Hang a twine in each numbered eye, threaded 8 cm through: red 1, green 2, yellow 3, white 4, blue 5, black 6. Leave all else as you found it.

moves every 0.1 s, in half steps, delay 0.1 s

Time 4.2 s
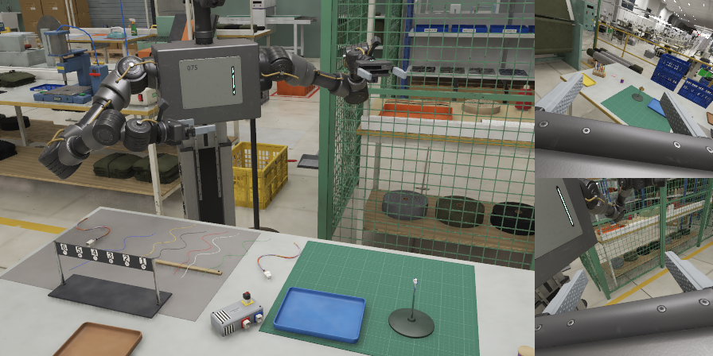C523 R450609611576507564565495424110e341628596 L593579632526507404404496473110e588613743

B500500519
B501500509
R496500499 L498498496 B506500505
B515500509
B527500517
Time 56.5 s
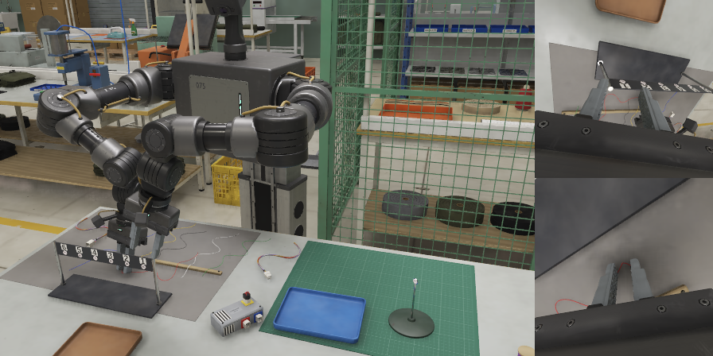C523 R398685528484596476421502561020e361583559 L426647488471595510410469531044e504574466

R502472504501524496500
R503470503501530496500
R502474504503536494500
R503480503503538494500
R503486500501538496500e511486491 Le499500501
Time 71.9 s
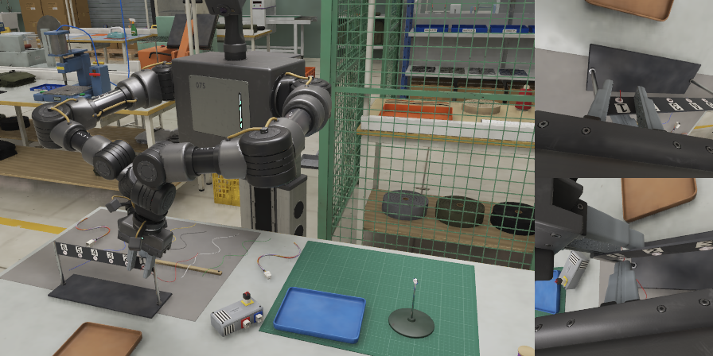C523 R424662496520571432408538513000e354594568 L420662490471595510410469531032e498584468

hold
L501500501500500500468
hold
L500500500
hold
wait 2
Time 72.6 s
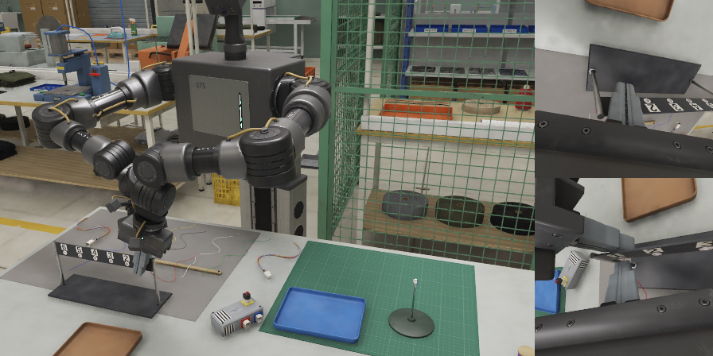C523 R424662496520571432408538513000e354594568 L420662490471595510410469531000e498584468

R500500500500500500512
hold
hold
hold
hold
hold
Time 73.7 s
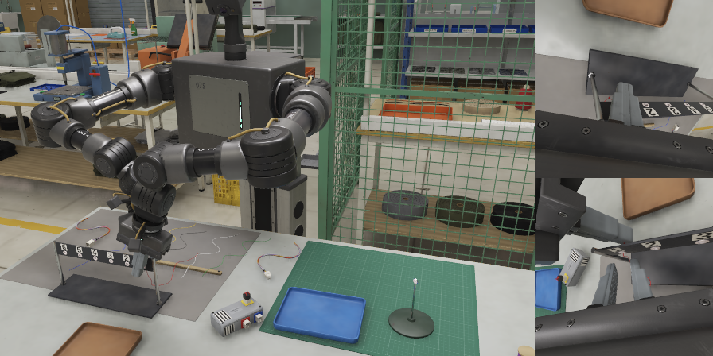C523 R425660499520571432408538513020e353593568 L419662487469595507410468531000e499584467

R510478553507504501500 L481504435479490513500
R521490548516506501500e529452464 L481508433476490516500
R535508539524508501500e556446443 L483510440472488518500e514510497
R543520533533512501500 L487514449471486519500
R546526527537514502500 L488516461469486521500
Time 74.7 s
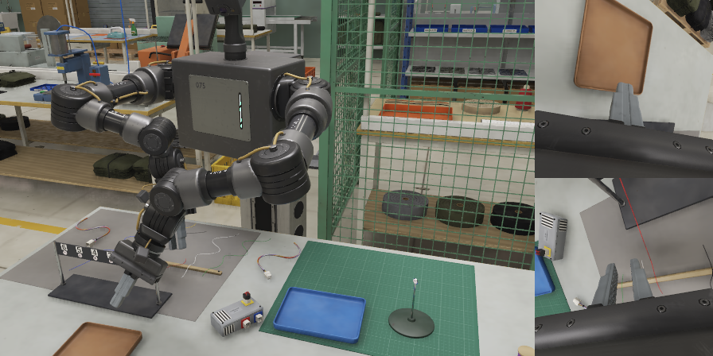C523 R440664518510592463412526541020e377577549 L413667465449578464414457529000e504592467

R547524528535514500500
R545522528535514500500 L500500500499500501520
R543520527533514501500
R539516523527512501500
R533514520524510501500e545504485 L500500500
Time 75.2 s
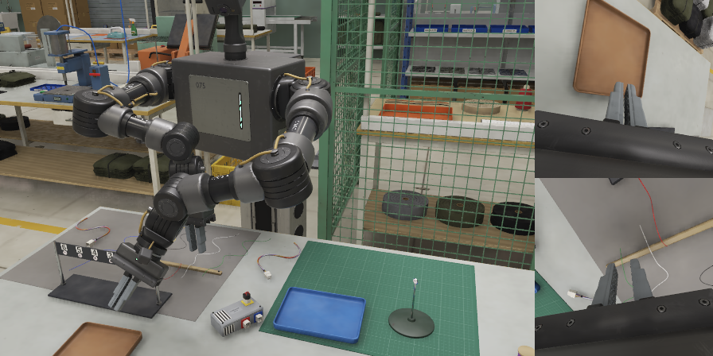C523 R451669525506599491418510557020e392580543 L412667464447575461415456530011e505594467

R526512516520506499500e536492488
R517508511514504500500e527488492
R510504507508504500500e517490497
R506502503e510494495
Re503498497
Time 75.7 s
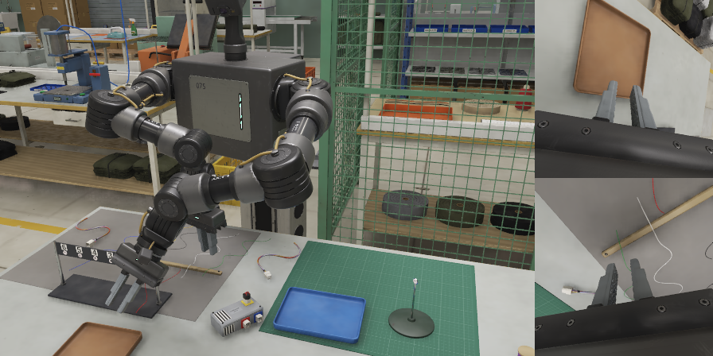C523 R457672528506600506422500562020e400580541 L412667464447575461415456530020e505594467

hold
hold
hold
hold
hold
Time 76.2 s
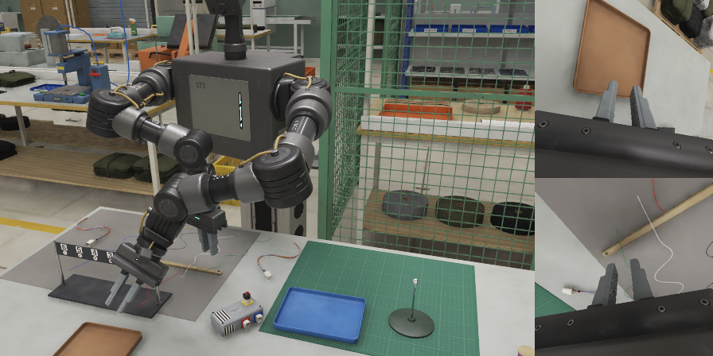C523 R458672528506600507422500563020e400580541 L412667464447575461415456530020e505594467

L500500500
hold
hold
hold
hold
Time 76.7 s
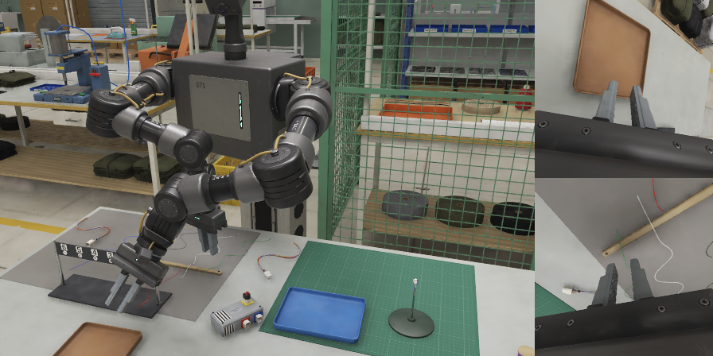C523 R458672528506600507422500563020e400579541 L412667464447575461415456530020e505594467

hold
hold
hold
R503512503495498506492 L500482503507502496524
R504526504488494510500 L502464504514506491500
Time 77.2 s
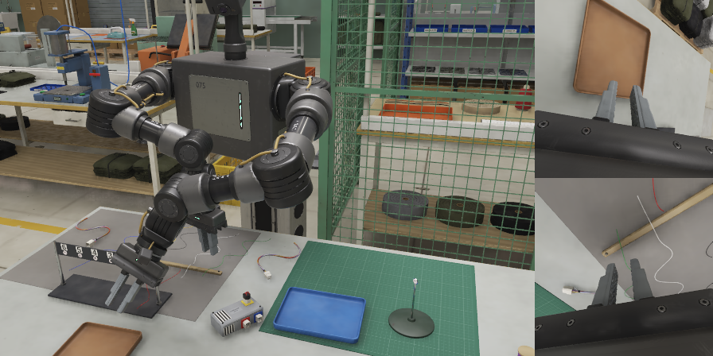C523 R458672528506600507422500563020e400580541 L412667464447575461415456530020e505594467

R507540507482492513500 L500444508519510488500
R507544507479492516500e537548496 L505440518524512484500
R507540507481492515500e527572501 L504442537526512481500
R506530505485494510500e516584507 L504454556528512479500
R503524503492496506500e510560507 L505464576531514479500
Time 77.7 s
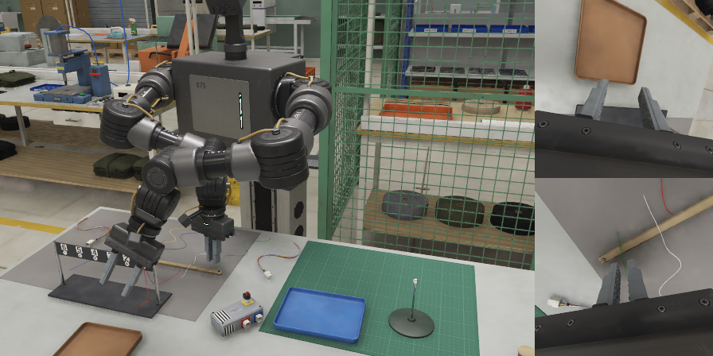C523 R459681529495600493419500558012e408588540 L413655468454586478413460530044e503583466

R500522503e506536505 L505470585531514479500
R499518501499500501500 L509478580526512481500
R500512500 L506480572524512484500
R501506501 L504486554519508488500
L502490538514506491500
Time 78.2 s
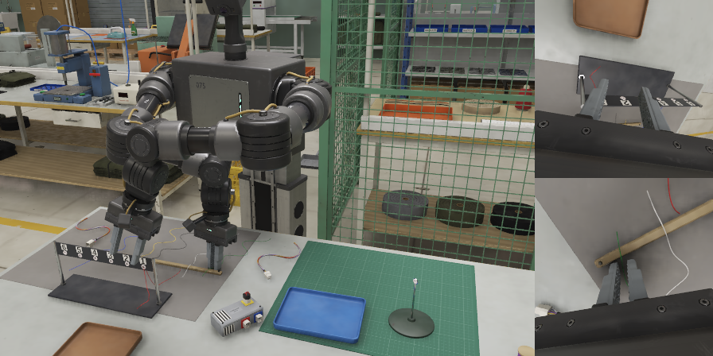C523 R459686530492599489418500557012e409598541 L415648487467594503410468531044e496576468

L503494520
L500498508
hold
hold
hold
R501502501500500500488
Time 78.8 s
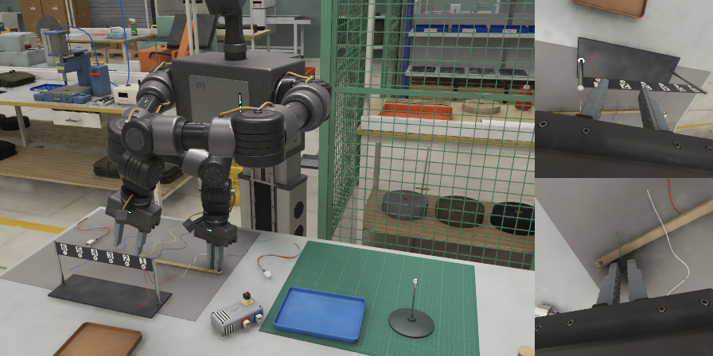C523 R459686530492599489418500557012e409598541 L415647492471595510410469531044e494575469

hold
hold
R500502500
R500498500
R500488500
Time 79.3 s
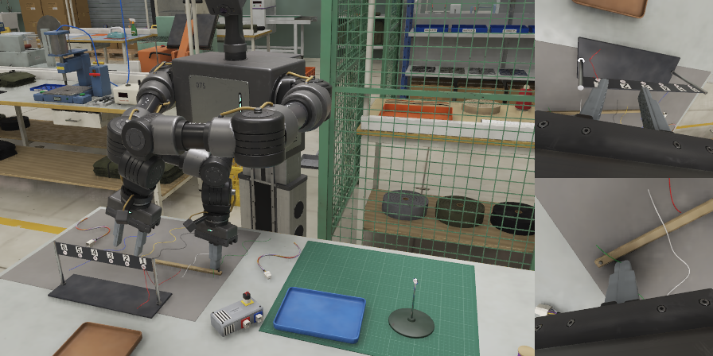C523 R460686530492599489418500557000e409598541 L415647492471595510410469531044e494575469

R500474500
R500460500
R497450494497500497500e489452495
R494444489490498493500e480432495
R491446483486498489500e469426498
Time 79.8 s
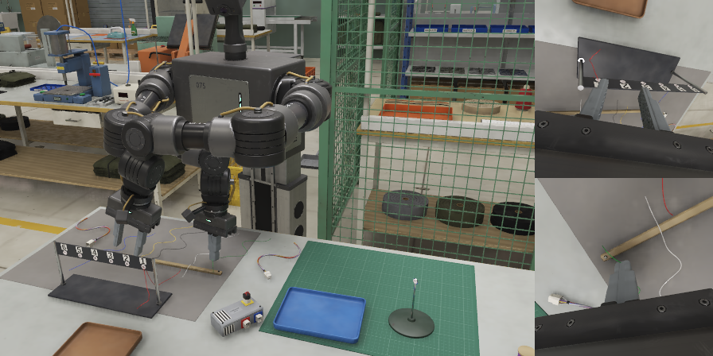C523 R459678529493599487418502557000e408592540 L415647492471595510410469531044e494575469

R492454482484498488500e468434502 Le499494501
R492462482486500489500e472452504
R495472485487500490500e475472504
R495484490e480490503
R497492494497498497500e490496502
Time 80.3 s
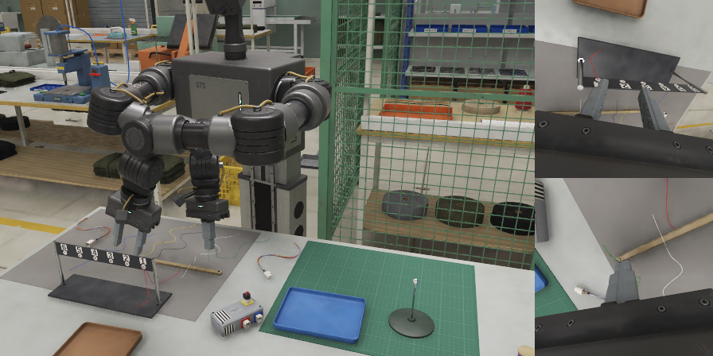C523 R458668525502597475418516555000e401578541 L415647492471595510410469531044e494574469

Re497500500
hold
hold
hold
hold
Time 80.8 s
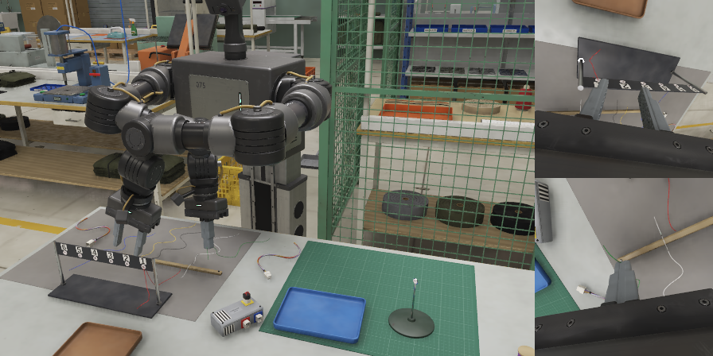C523 R457667525503597474418517554000e400577541 L415647492471595510410469531044e494574469

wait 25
R486488495493500502500
R469474490486502503500
R451460484479502505500e480440509
R443456482475502506500e481428512
R427456478469500509500e475438515
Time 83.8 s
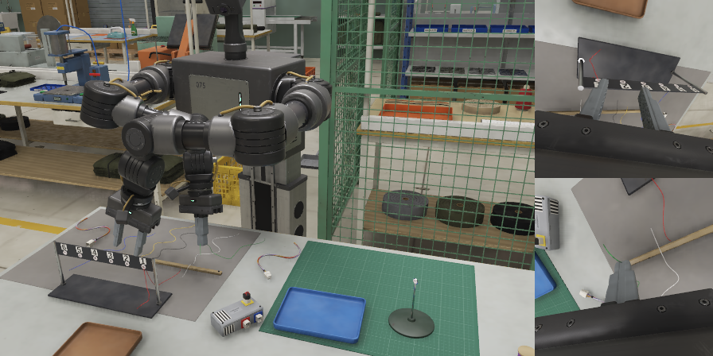C523 R452663523501594466418520553000e397572542 L415647492471595510410469531044e494574469

R417466477468502511500
R409486477465502511500
R407506479465502511500
R416518484468500508500
R426518485471502508500
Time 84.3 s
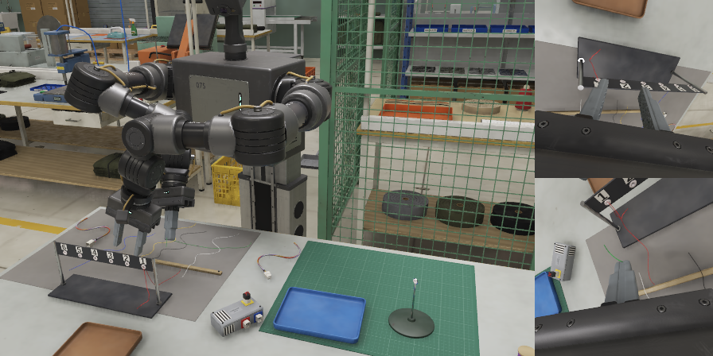C523 R432657517493581441416527548000e389565545 L415647492471595510410469531044e494574469

R443516485479502508500
R461514480487500505500
R477510478
R487508482497500500500
R497502489
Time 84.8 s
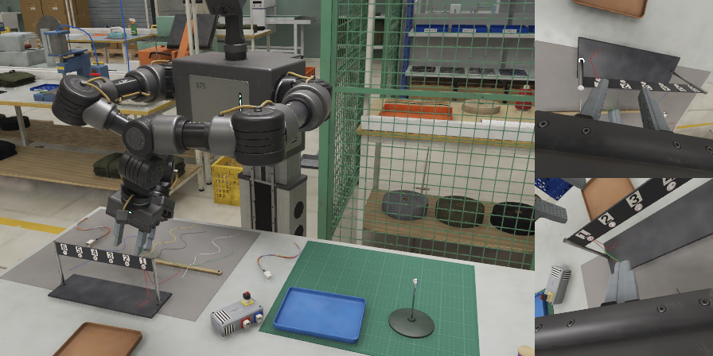C523 R419661513489570430415531543000e378573549 L415647492471595510410469531044e494574469

hold
R503500500
hold
hold
hold
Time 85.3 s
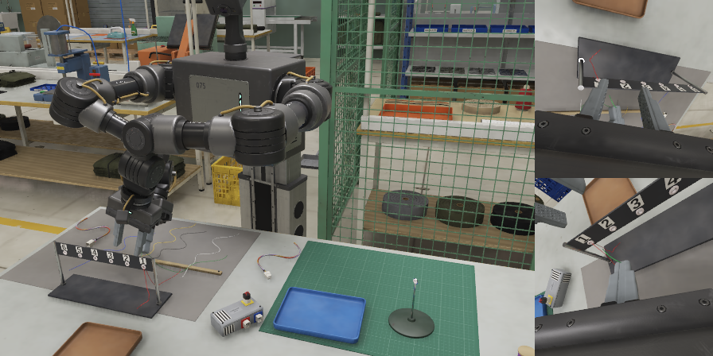C523 R418661511489570429415531543000e376574550 L415647492471595510410469531044e494574469

hold
hold
hold
hold
hold
R493500499 L499506501500500500478
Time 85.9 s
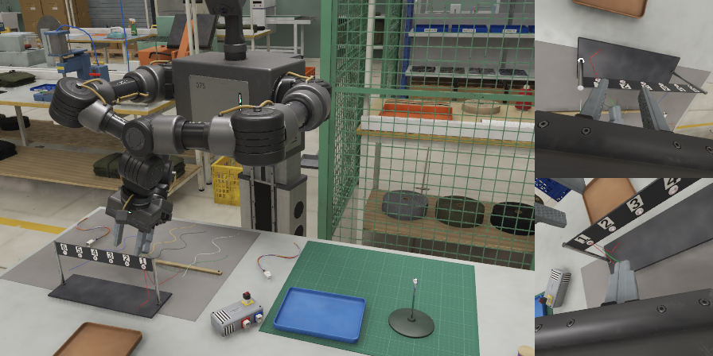C523 R418661511489570429415531543000e376574550 L415647492471595510410469531044e494574469

R486502495 L499512501
R480502495 L496522502
R480502495e472500515 L493526502
R480502495 L493532502
R481502493 L494534500
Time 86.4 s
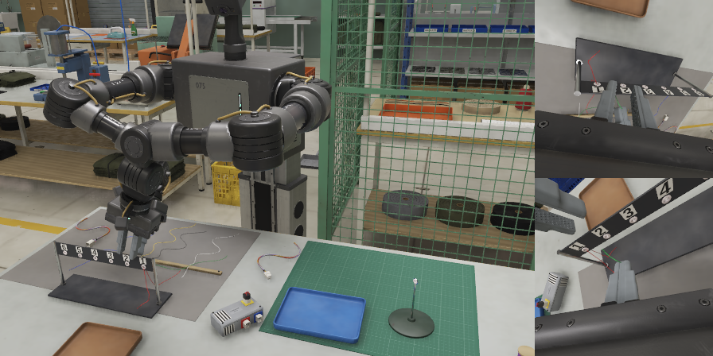C523 R414662510489570429415531543000e371575552 L414652492471595510410469531022e493577469

R483502495 L494534503
R484502496 L494532503
R487502496 L494528503
L496520502
R500500497 L497516500
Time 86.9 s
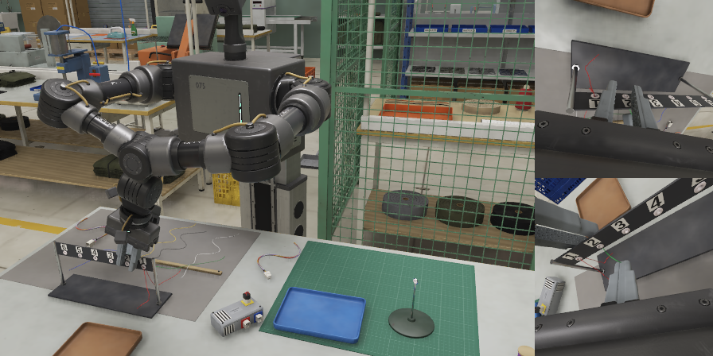C523 R410663509489570429415531543000e365576557 L413659492471595510410469531022e491582470

R503500497 L500512500
R501500496
L499500501
R500500497
R500500497
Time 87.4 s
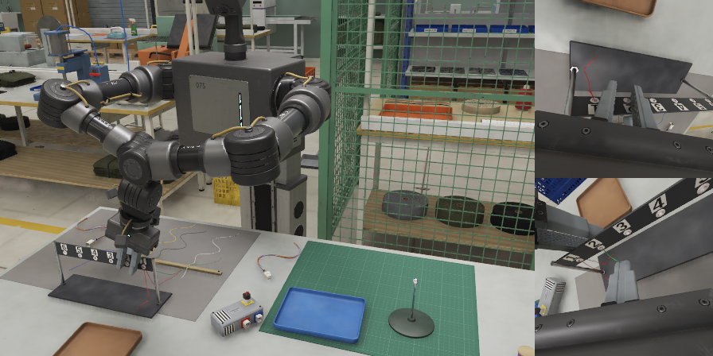C523 R411663508489570429415531543000e365576557 L412662493471595510410469531022e490584470

R500500494
R500502494
R503502491
R503502489
R502502486
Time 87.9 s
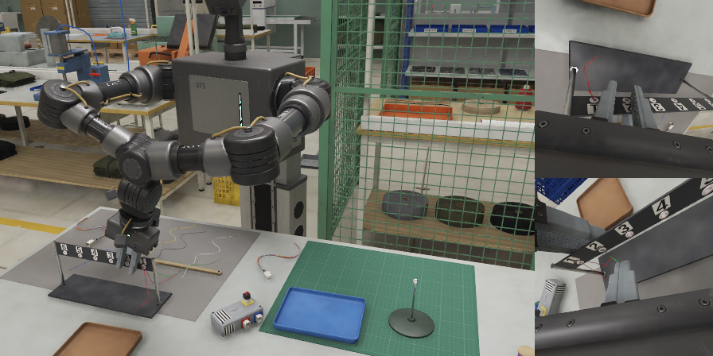C523 R411663506489570429415531543000e364577557 L412661493471595510410469531022e490584470

R502504483
R504502482
R504500482
R505500483
R505500483
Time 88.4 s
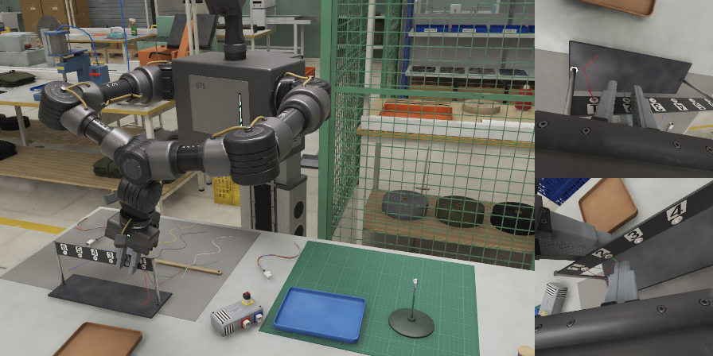C523 R412664502489570429415531543000e365578556 L412661492471595510410469531022e490584470

hold
R501498496
L500500500
hold
hold
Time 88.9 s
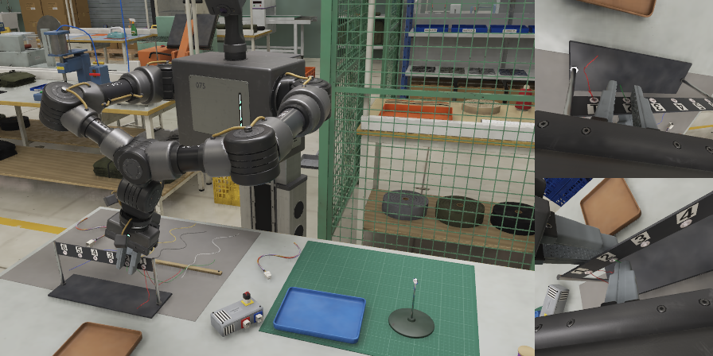C523 R412664500489570429415531543000e366578556 L412661492471595510410469531022e490584470

R500500500
L500500500500500500478
hold
hold
hold
hold
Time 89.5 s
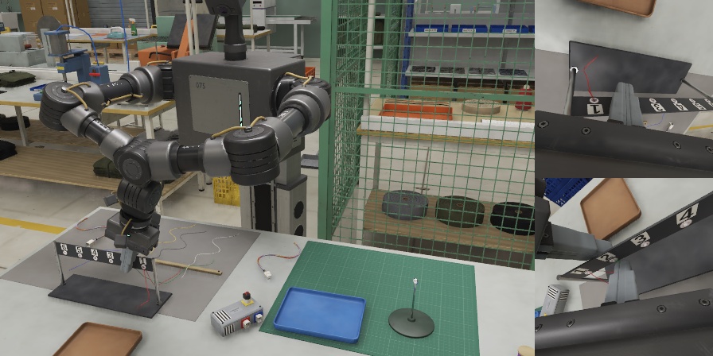C523 R412664500489570429415531543000e366578556 L412661492471595510410469531000e490584470

hold
R500500500500500500512
hold
hold
hold
R500496506500500500508 L498500496499500501500
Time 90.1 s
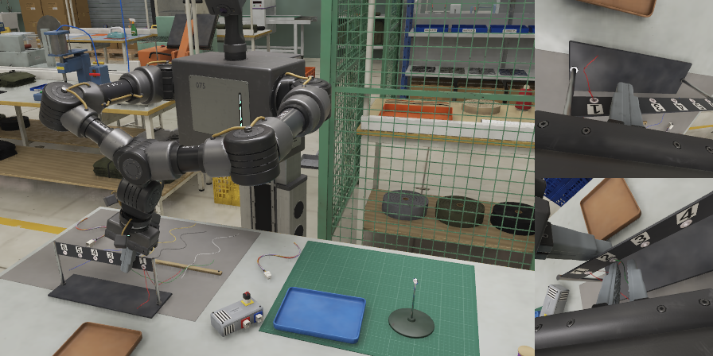C523 R412664500489570429415531543012e366578556 L412662492471595510410469531000e490584470

R500492514 L495500487497498503500
R501486525 L491500475492496506500
R502480538 L485500464487494507500
R503478549503500500500e515466490 L477502451482492510500
R502478557506500500500 L472504443478490515500
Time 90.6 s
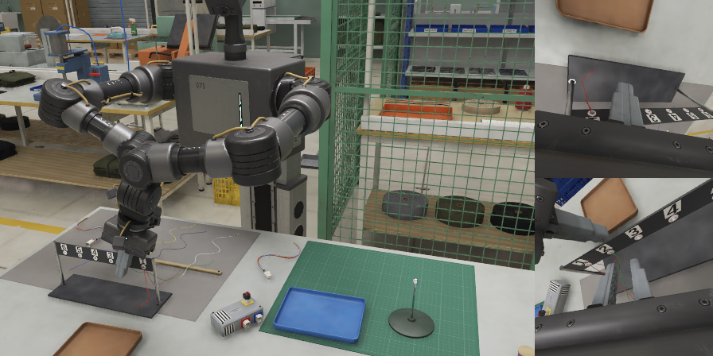C523 R412660506490570429415531543020e366576556 L410662487467594503410467530000e491584470

R499488559513498501500 L473508441475488518500
R495504561523498499500 L477510445474488519500
R493520560531498499500 L482514455471488519500
R490526557535496498500 L485518466471486519500
R492528558538496498500 L488516475472486518500e503520500
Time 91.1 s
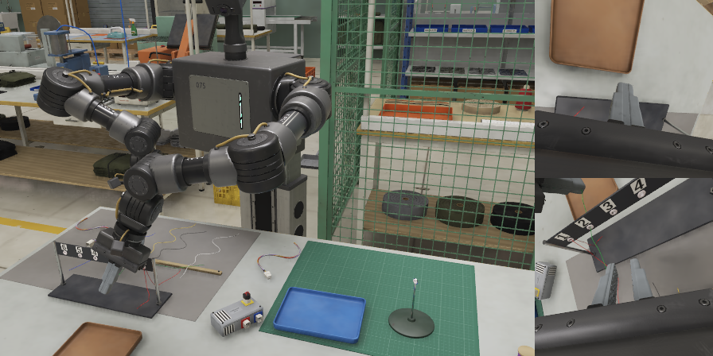C523 R411661520491581442415524546020e367569556 L404664473454586479413461530000e492587470

R492528558538496498500 L492514482476488516500
R492528558537496499500 L494508486482492513500
R493528557535494498500 L498508490487494507500
R492526555535496498500 L498504493492496506500
R492522553534496496500
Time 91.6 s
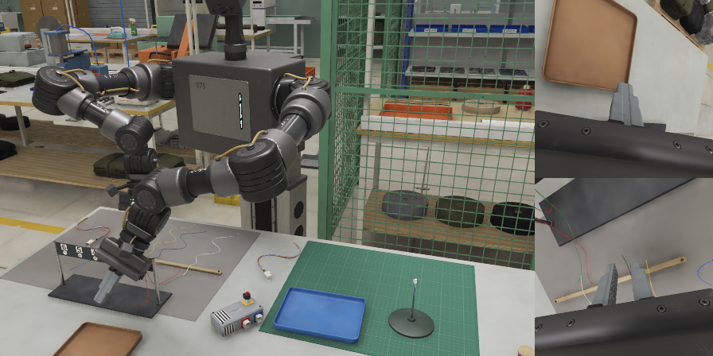C523 R409668535495595469413511548020e362569560 L402667469448576461415457529000e493592470

R493518545530496498500 L500500500499500501520
R495516540525498499500
R497514530520498499500
R498510523516498498500
R496506516510498498500
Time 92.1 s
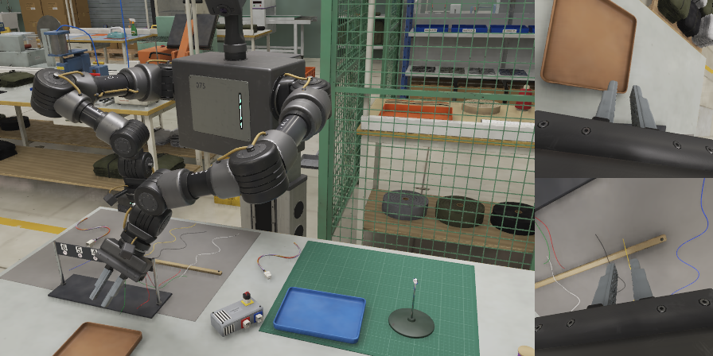C523 R408672545497600491412501547020e360571561 L402667469447575460415456530020e493593470

R497504509506500500500
hold
hold
hold
hold
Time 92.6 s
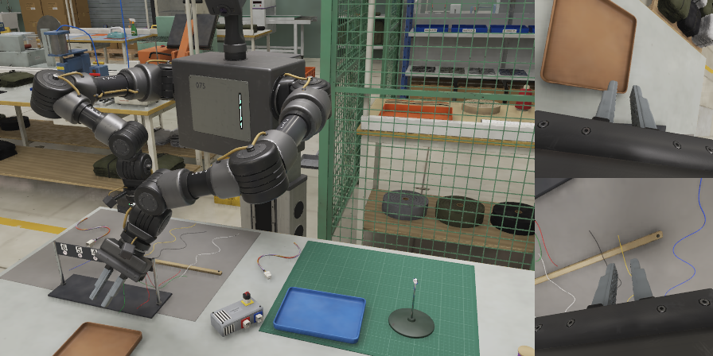C523 R407673546497600494412500547020e359571561 L402667469447575461415456530020e493593470

hold
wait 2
R503520503496498502492 L501484501507502496524
R504542507493496504500e512534487 L502464504514506491500
R506554511490496505500e515544484 L500446508519510488500
R506548508490496505500e512542487 L502440518524512484500
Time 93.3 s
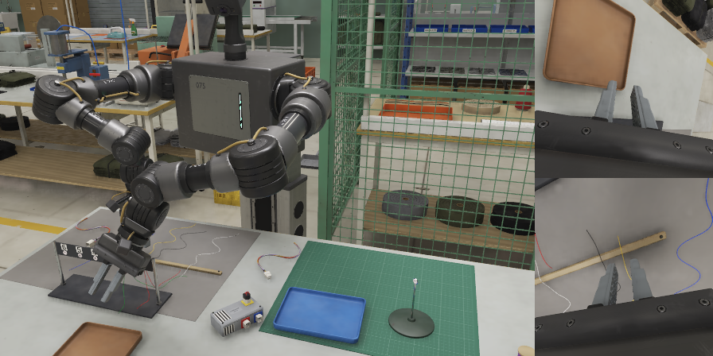C523 R408678547495599491411500546013e360575560 L402663470449579467414457529029e493590470

R504536504 L505444535526512481500
R501526501 L503452555529514481500
R499518501 L505466571531514479500
R497512500 L505472579531514479500
R500506500 L506476578526512481500
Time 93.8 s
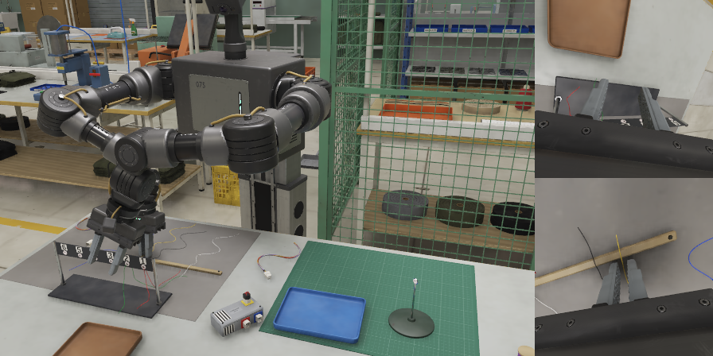C523 R409686548494599488410500544012e362583559 L404651482460591492412464530044e490578471

L505480565522510485500
L503486549517508488500
L502492535514506491500
L502494518
L502496507
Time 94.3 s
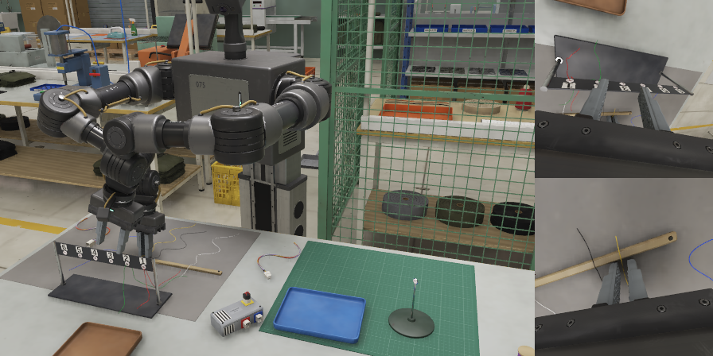C523 R408686548494599488410500544012e362583559 L405647495471595510410469531044e484575473

hold
hold
hold
R501502501500500500488
hold
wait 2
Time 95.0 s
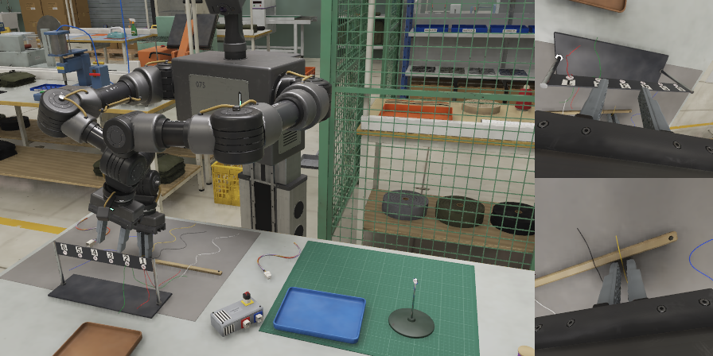C523 R409686548494599487410500544004e362583559 L405647495471595510410469531044e483575474

hold
hold
R500496500
R500484500
R499466499
R497448497497500500500
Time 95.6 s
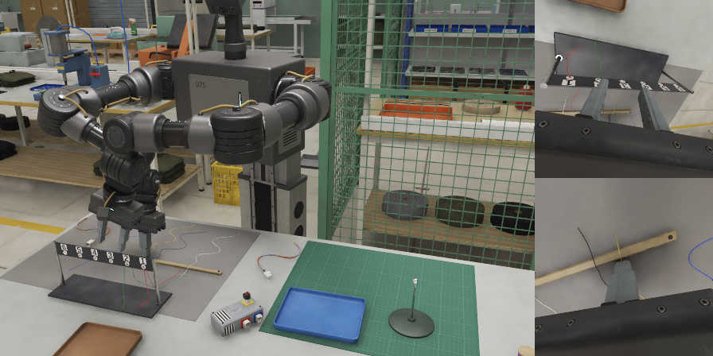C523 R409685548494599488410500544000e362582559 L405647495471595510410469531044e483575474

R495438490492500500500
R492436479484500499500
R491442475480500501500
R491454475482498502500
R494472483487498502500
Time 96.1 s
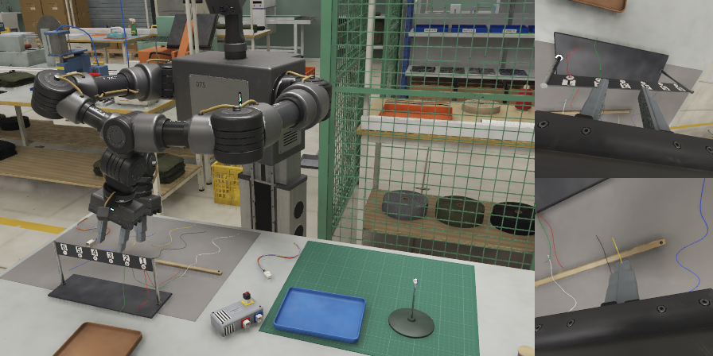C523 R407671544494597478410504544000e360570561 L405647495471595510410469531044e483575474

L500500500
R500498497499500499500
R500500500
hold
hold
